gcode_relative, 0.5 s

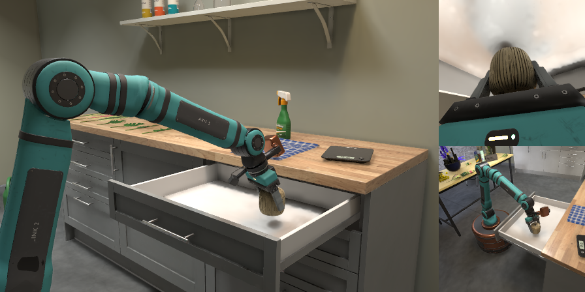R 655 479 72, 37 20 -91, -49 87 0, 77. Camera 543 -695 501, -4 98 -21, 100 4 -1

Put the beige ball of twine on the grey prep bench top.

G91 G1 X20.5 Y32.2 Z102.8 A0.0 B0.0 C0.0 S71.8
